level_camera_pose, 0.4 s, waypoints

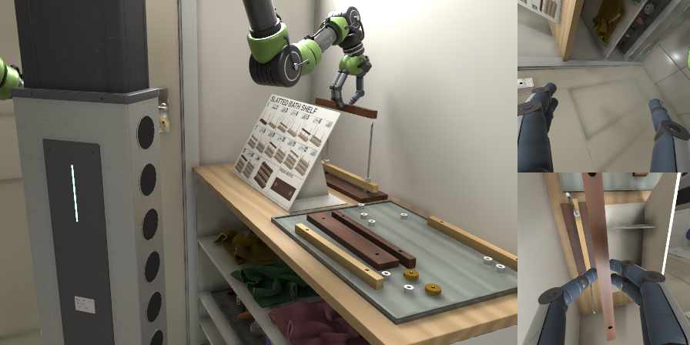R 260 207 1472, -20 98 -9, -89 -22 -40, 12, tips 0 -15 145, 12 14 147, -12 14 146. L -411 409 1340, 34 64 68, -28 77 -58, 126, tips 0 75 145, 12 -74 147, -12 -74 147. Base. Camera 475, 0 28 96, 100 -2 0
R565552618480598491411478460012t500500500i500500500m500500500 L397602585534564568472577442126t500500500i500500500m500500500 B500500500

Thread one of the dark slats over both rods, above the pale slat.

R565552620481598492412479458000t500518492i500485494m500486494 L397602585534564569472577442126
